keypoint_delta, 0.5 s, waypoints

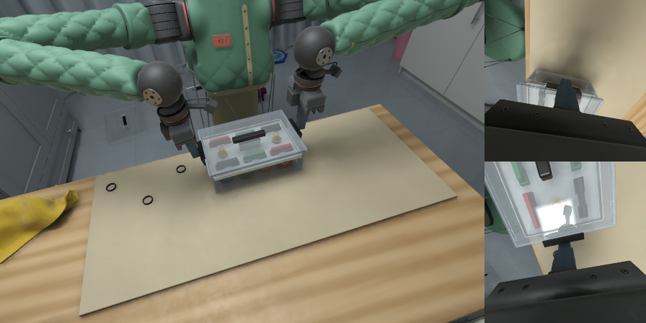R -160 485 475, 12 99 3, 28 0 -96, 0. L 124 480 556, -5 100 -2, 27 0 -96, 0. Camera 587, -6 74 67, 100 8 0

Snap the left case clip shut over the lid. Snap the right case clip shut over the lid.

R520495506479502496479502496 L490502498500500495498500504
